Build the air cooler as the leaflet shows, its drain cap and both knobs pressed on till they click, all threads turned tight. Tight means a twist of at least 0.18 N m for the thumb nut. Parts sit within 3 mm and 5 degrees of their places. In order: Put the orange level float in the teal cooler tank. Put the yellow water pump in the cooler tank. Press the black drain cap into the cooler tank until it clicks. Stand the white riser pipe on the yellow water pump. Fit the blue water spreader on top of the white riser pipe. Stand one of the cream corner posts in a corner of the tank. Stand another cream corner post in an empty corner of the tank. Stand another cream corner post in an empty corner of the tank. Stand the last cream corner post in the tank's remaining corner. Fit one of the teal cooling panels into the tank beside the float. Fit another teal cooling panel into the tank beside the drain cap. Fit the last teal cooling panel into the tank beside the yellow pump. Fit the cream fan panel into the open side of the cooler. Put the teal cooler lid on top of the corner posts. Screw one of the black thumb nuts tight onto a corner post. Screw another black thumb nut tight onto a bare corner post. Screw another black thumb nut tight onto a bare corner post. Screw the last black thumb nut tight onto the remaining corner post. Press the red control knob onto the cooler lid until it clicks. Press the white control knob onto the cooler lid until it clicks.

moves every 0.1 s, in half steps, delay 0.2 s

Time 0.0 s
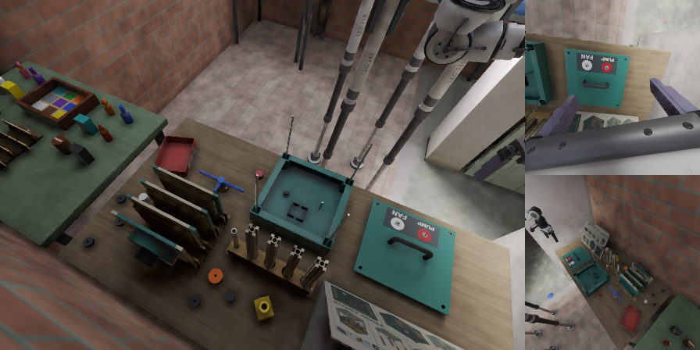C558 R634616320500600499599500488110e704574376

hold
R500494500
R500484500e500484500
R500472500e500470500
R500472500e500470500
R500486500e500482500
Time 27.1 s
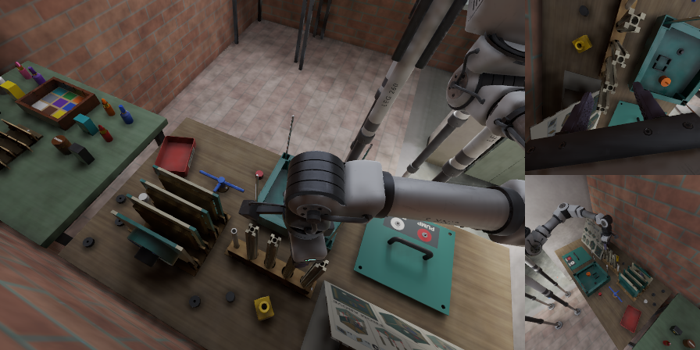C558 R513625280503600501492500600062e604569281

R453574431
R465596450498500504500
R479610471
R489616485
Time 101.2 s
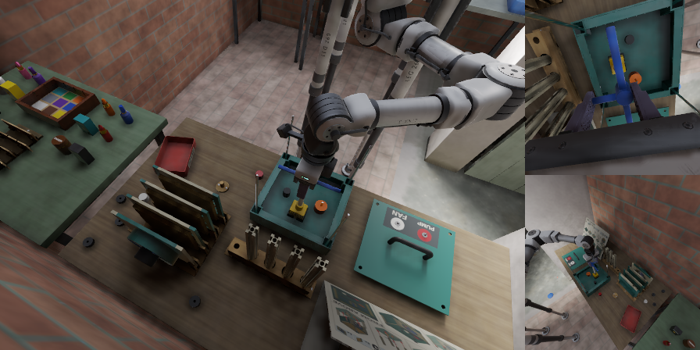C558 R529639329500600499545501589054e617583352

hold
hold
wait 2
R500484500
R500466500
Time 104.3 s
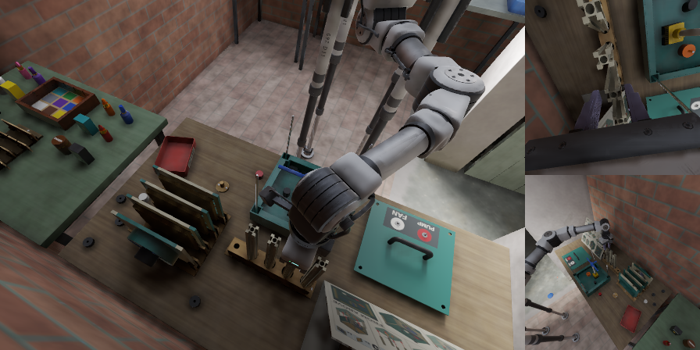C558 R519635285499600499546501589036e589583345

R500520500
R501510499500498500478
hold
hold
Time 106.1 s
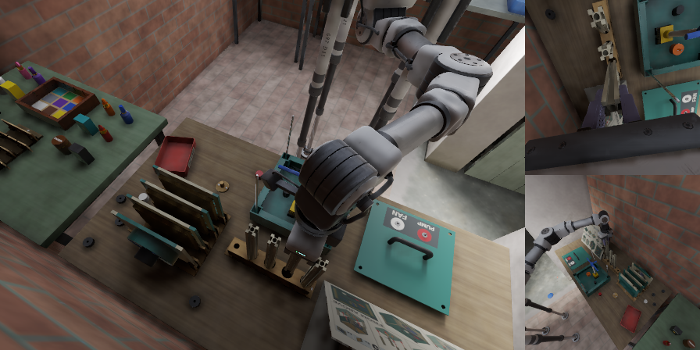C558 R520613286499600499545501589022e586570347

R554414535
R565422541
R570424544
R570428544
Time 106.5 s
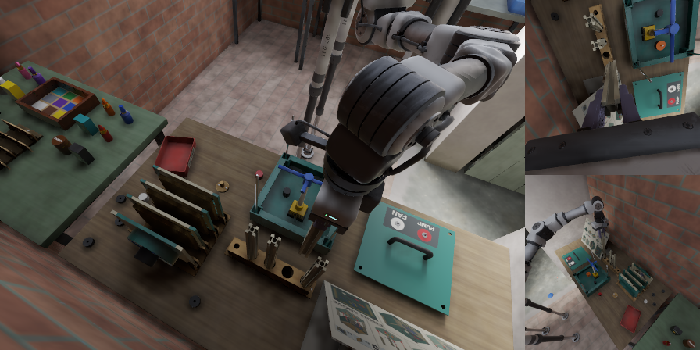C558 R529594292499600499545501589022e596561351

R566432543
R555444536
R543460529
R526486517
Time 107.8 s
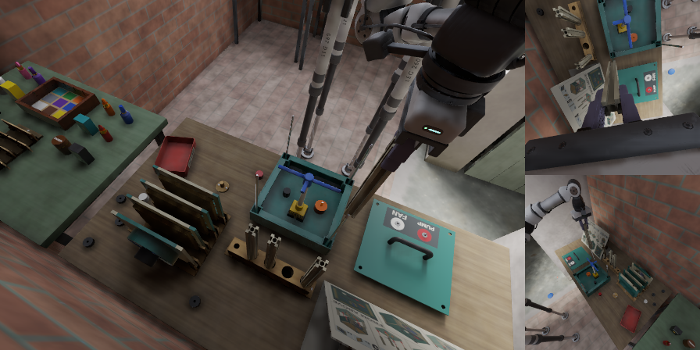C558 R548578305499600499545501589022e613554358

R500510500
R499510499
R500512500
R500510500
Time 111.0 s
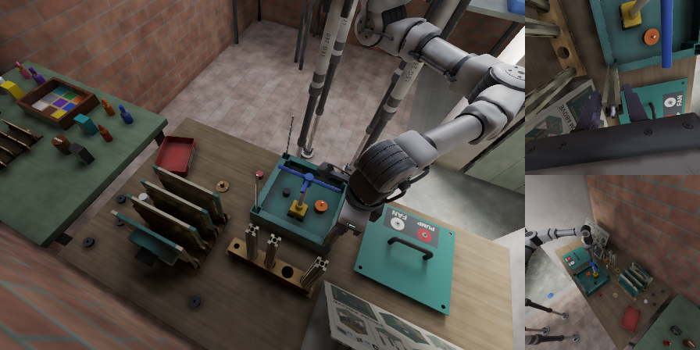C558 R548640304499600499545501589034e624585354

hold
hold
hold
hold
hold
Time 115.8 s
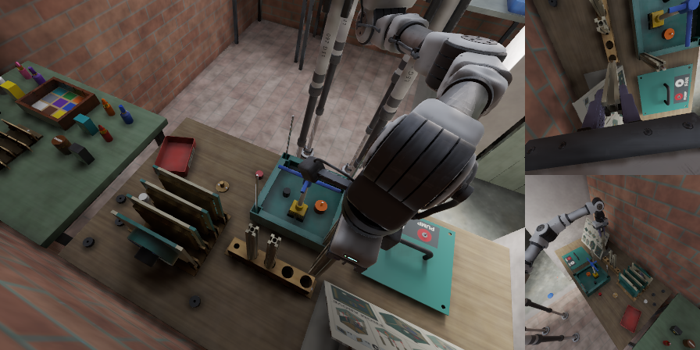C558 R532595282499600499545501589022e587565349

R534416558
R545434576
R551452586
R555468593
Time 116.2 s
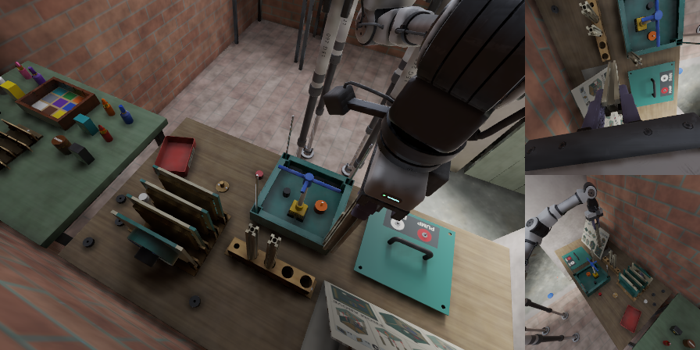C558 R539579295499600499545502589022e597555353

R555478596e596496531
R555482599
R557482597
R557482597
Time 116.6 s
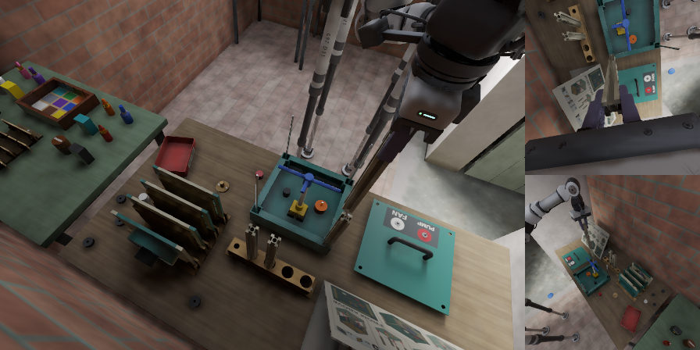C558 R549574312499600498545502589022e617553360

R557482597
R557484597
R555484596
R554484594
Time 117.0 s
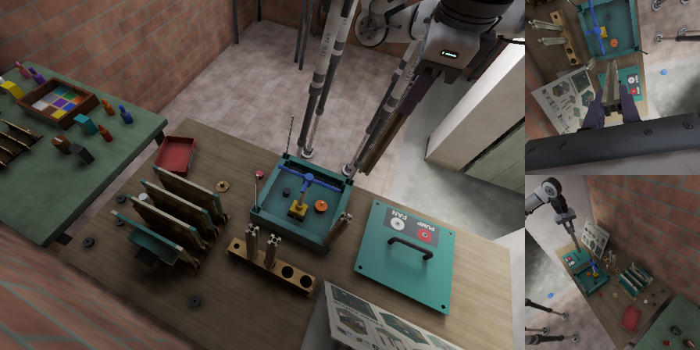C558 R560571333499600499545502589022e633552371

R550490587e560492562
R539510570e551498556
R529532549e542512540
R516544526e530512530
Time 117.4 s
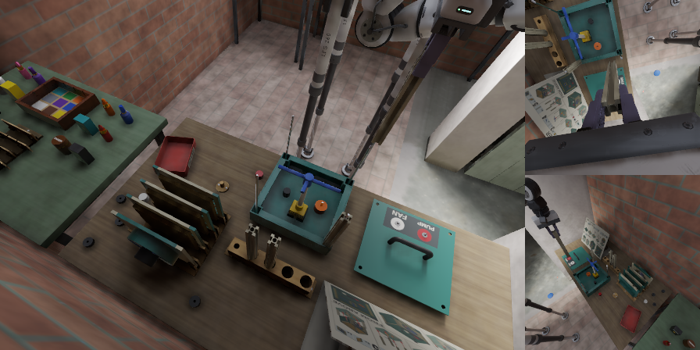C558 R570569350500600499545501589022e645552382

R507540510e519508518
R501524504e510506507
hold
hold
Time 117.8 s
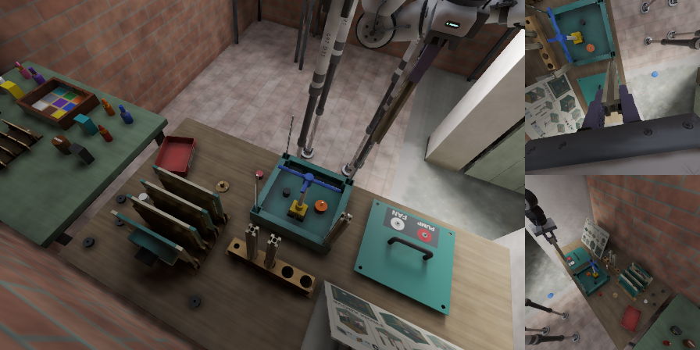C558 R572577354500600499545501589022e650554387

hold
R500502500
R500506500
R499508501
R499510501
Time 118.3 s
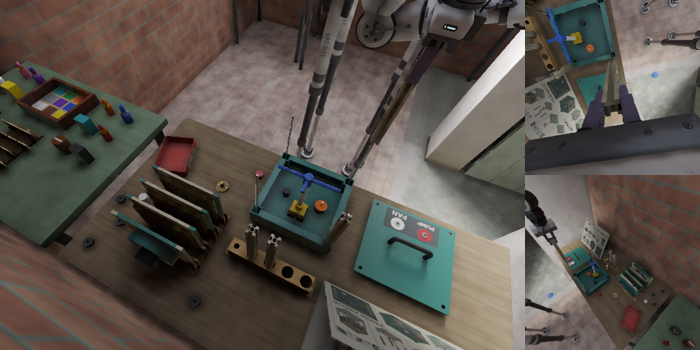C558 R572578354499600499545501589022e650555387

R500510500
R500510500
R500510500
R500512500
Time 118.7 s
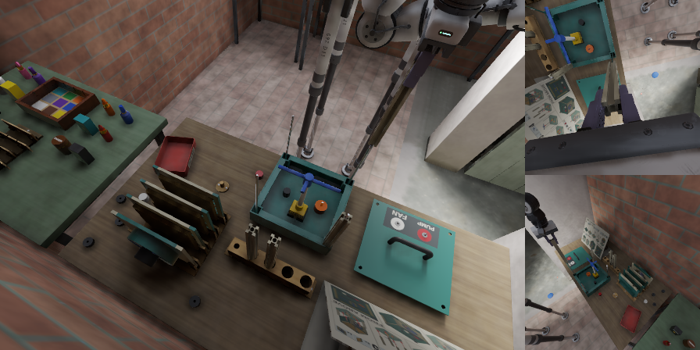C558 R572580354500600499545501589022e651556386

R500510500
R500508500
hold
hold
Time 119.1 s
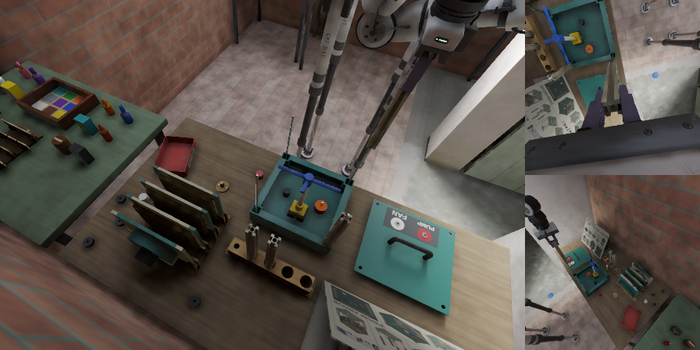C558 R572582354499600499545501589022e651557386

hold
R500518500
R500540500
R500566500
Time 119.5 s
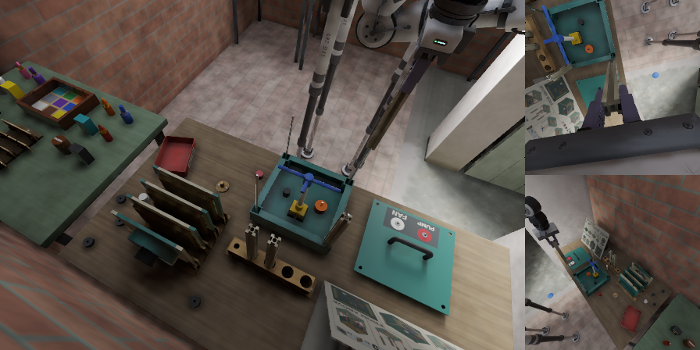C558 R572583354499600499545501589022e651558386

R500584500
R500598500
R500604500e517544501
R499604501e517546501
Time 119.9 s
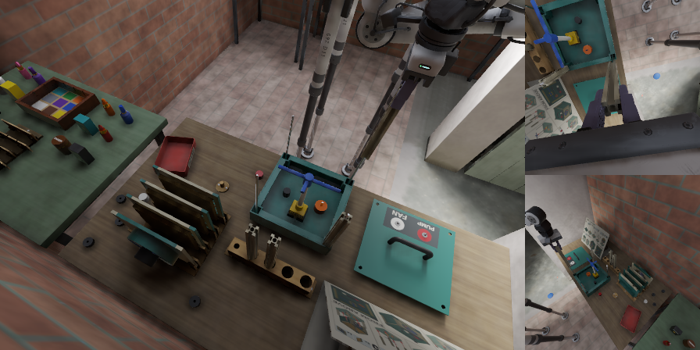C558 R572598354500600499545501589022e654566385

R500600503
R501586501
R500570500
R500554500
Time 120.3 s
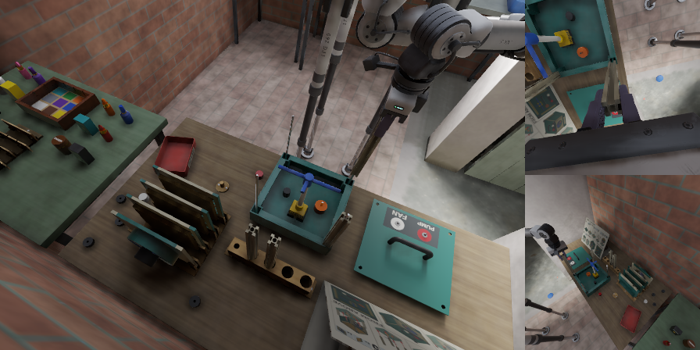C558 R572620354500600499545501589022e657576385

R500548500
R500550500
R500554500
R500544500
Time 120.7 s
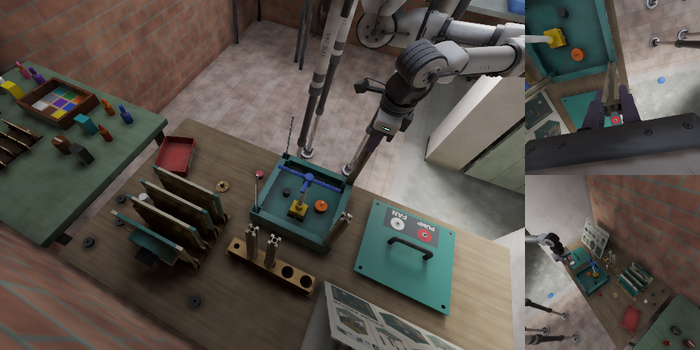C558 R572632354500600499545501589022e658581385

R499530501500500500512
hold
R500504500
hold
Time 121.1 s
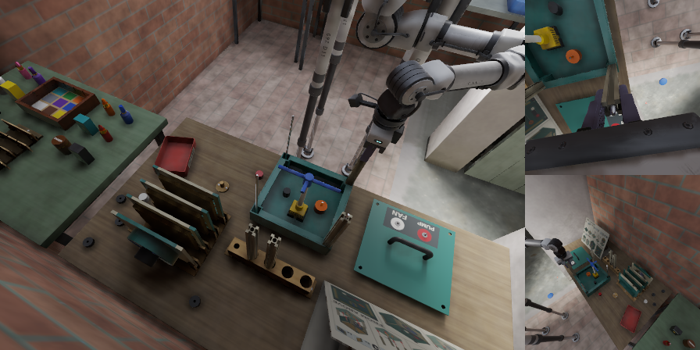C558 R572640354500600499545501589022e658585384

hold
hold
hold
hold
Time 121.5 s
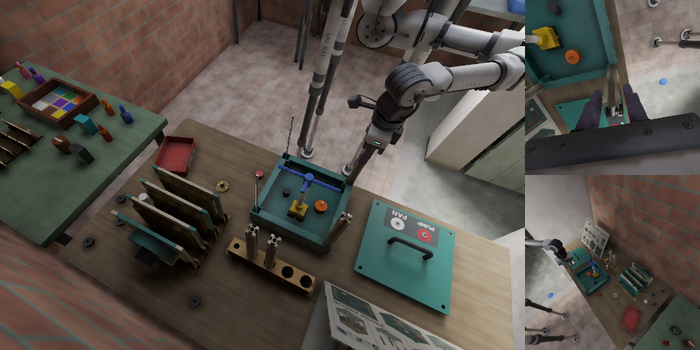C558 R572641354500600499545501589034e658585384

hold
hold
hold
hold
hold
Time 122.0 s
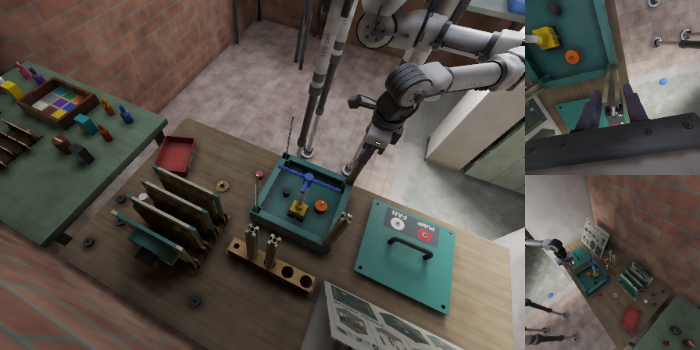C558 R572640354500600499545501589034e658585384

R500480500
R500460500
R500440500
R499430499500500500503
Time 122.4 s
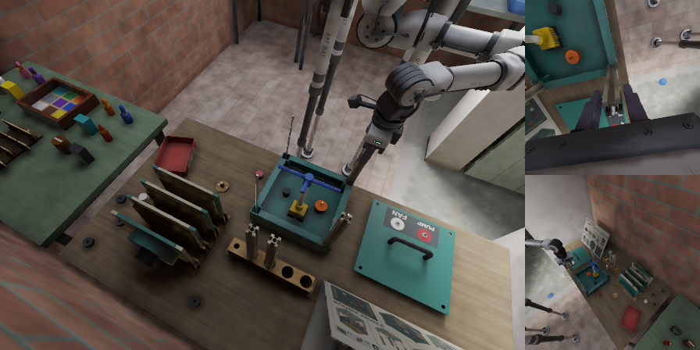C558 R572638354500600499545501589034e658583385

R489442491
R478462479
R458482460
R439492442
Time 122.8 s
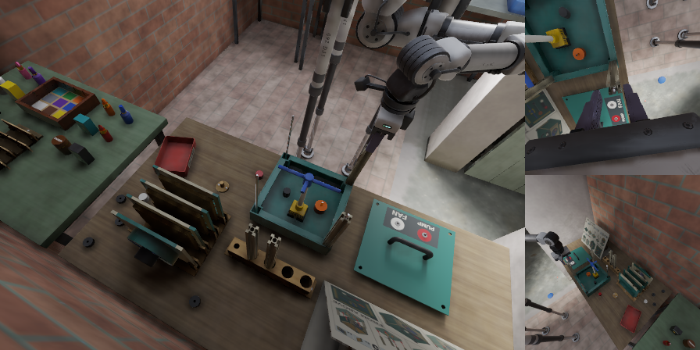C558 R571625353500600499545501589037e655576382

R425498430
R421498426
R420496424
R418496423
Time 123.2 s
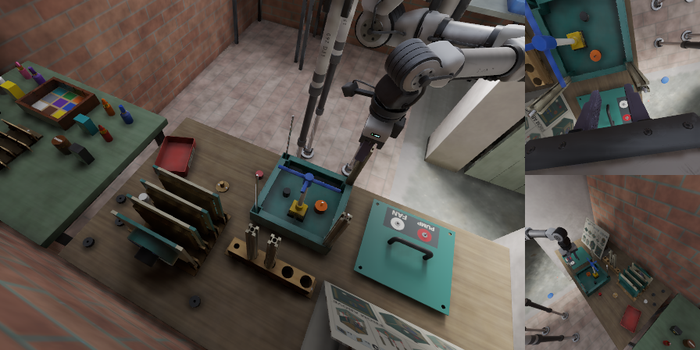C558 R556623338500600500545500589037e642574368

R418496423
R420496421
R420496421
R418496423
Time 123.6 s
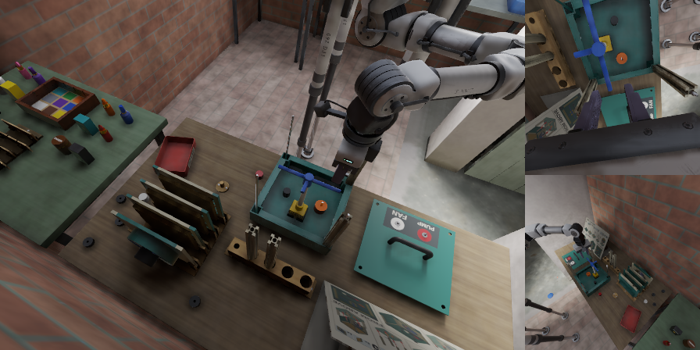C558 R541622324500600500545500589037e623573356

R418498423
R420498421
R421496423
R425498427
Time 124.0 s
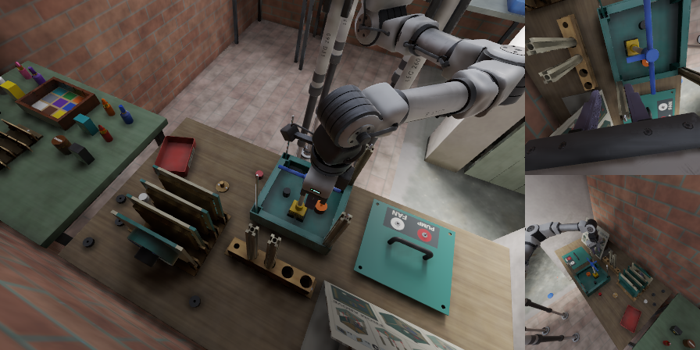C558 R524621308500600500545500589037e602573348

R436508439
R454520453
R473530471
R488534487
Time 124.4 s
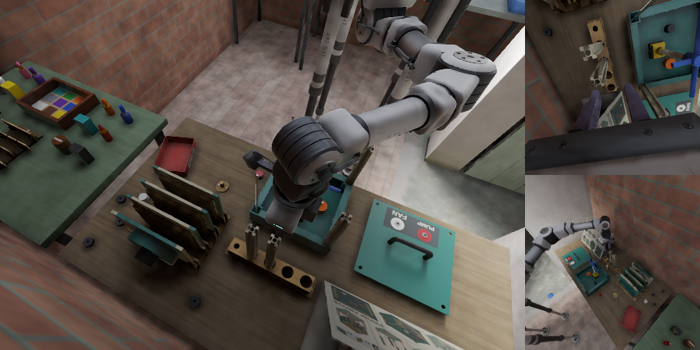C558 R509622293500600500545500589037e582575346

R496524496
hold
hold
hold
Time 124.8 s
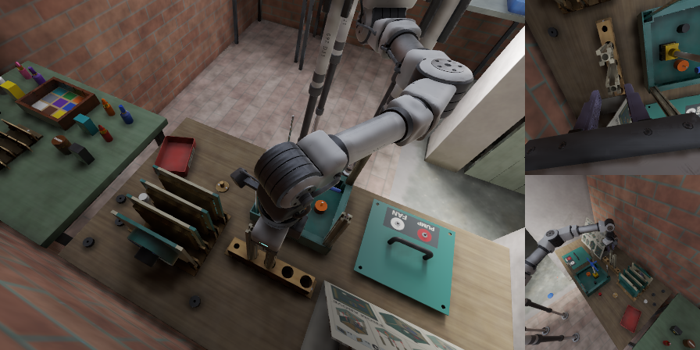C558 R507627291500600499545501589037e580577346

R503514500500502500500
R504528502500506500500
R503542503500506500500
R501546501500506500500
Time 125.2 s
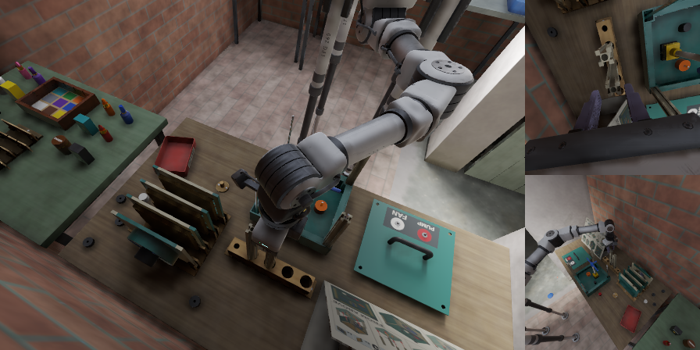C558 R508630291499600499547501588037e581579345

R500544500
R500534500
R500520500
R500508500500500500478
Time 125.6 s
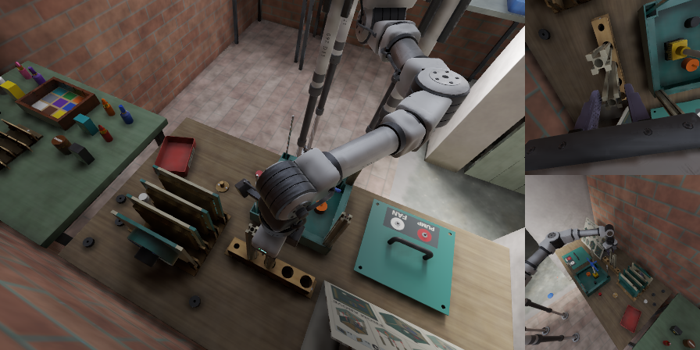C558 R508639291500600499549501587037e582583345

hold
hold
R500500500500498500500
hold
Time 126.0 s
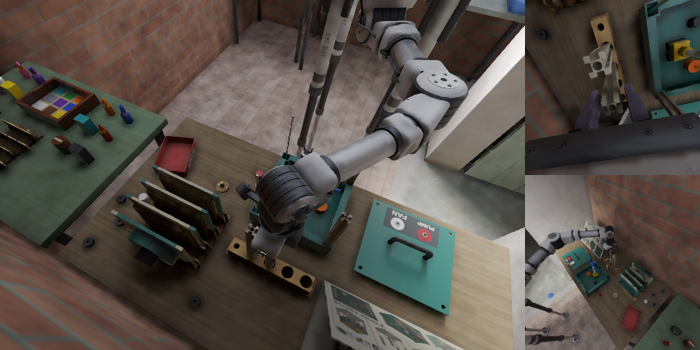C558 R508640291500600499549501587025e582583345

hold
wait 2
R500480500500500500490
R500456500
R500426500
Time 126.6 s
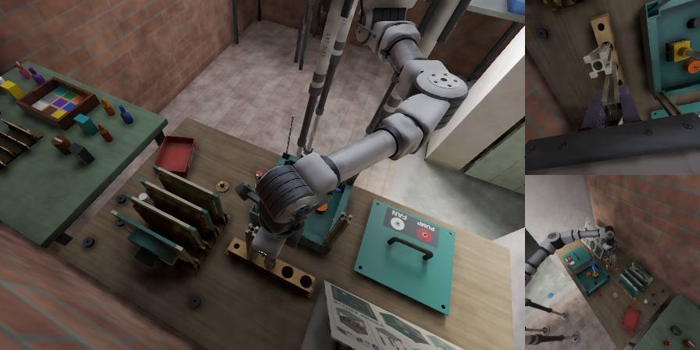C558 R508639291500600499548501587022e582583345

R500404500
R500390500
R499386501
R500386500
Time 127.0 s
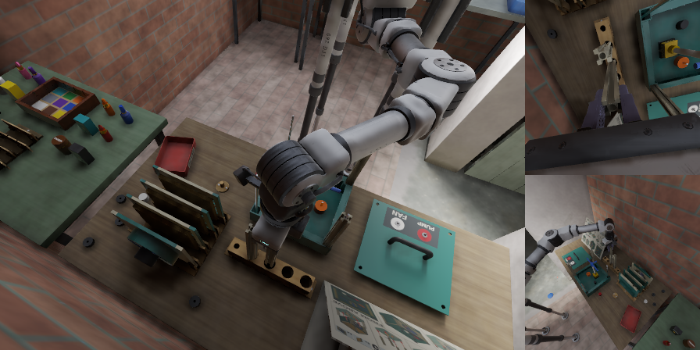C558 R508620292499600499548501588022e580574346

R500386500
R498386510
R495390521
R490398542500498500500
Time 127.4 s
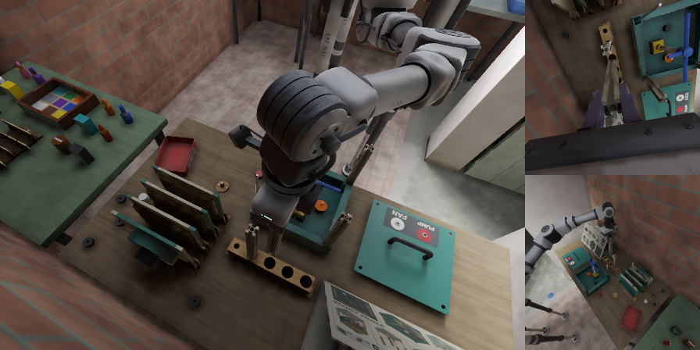C558 R508596292499600499548501588022e575563350

R486412562
R481432583500498500500
R479448595500496500500
R476462601
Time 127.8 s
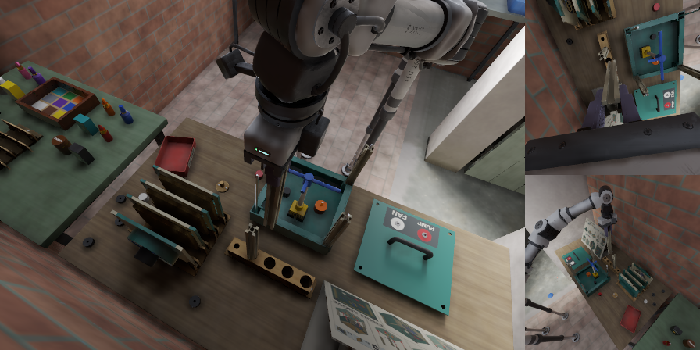C558 R505578305499600499547501588022e574553354

R476472598500496500500
R481486583
R486502562
R491520538
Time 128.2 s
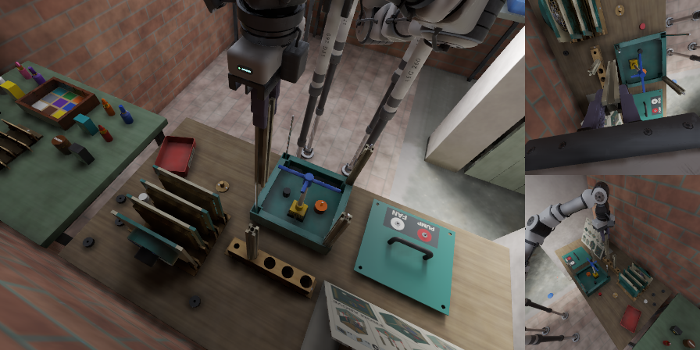C558 R500572324499600498545502589022e578548356

R496530517
R498524504
hold
hold
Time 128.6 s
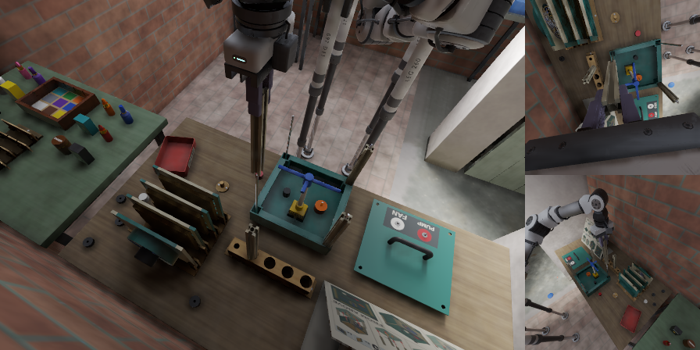C558 R499577329499600499545501589022e581550355

hold
R500500500500498500500
R500504500
R501508501
R501512501
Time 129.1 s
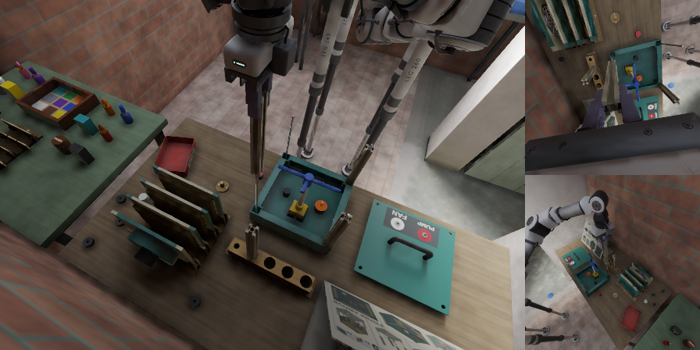C558 R499577329499600499544501590022e581550355

R500512500
R499510499
R500510500
R500510500
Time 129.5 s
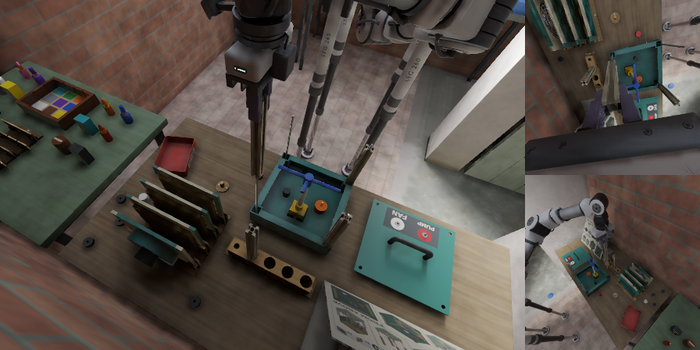C558 R499580329499600499544501590022e581551354

R500510500
R500508500
hold
hold
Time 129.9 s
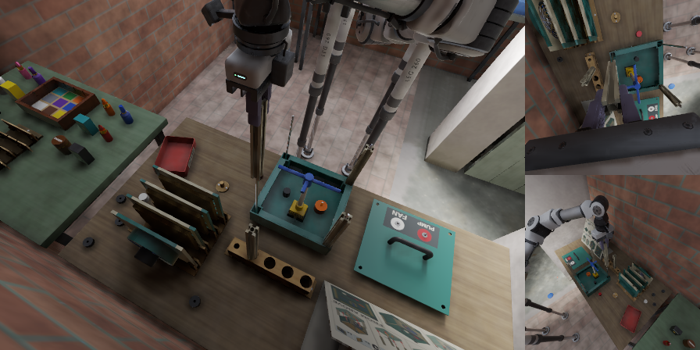C558 R499582329499600499544501590022e582552354

hold
R500516500
R500538500
R500566500
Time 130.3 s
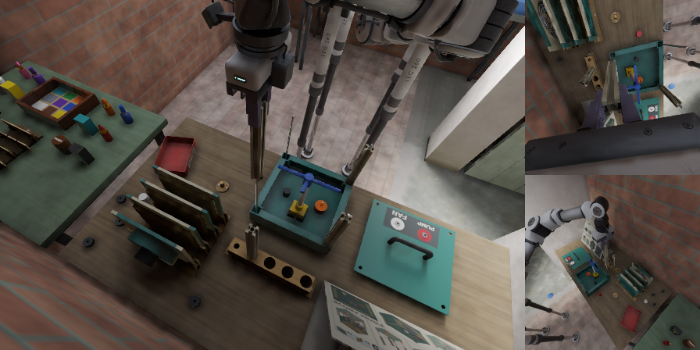C558 R499583329499600499544501590022e582553353

R500586500
R500600500
R500604500
R500604500
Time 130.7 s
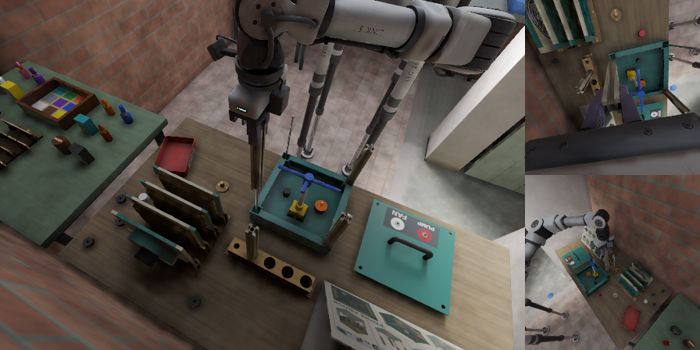C558 R499603329499600499544501590022e586560350

R501602501
R501586501
R501570501
R500556500
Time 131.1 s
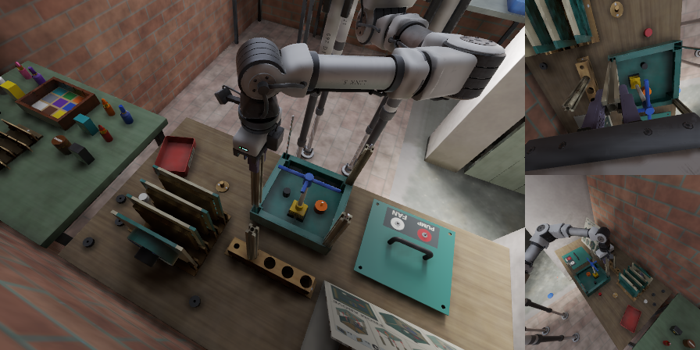C558 R499621329499600499544501590022e588570347

R500550500
R500550500
R500552500
R500544500
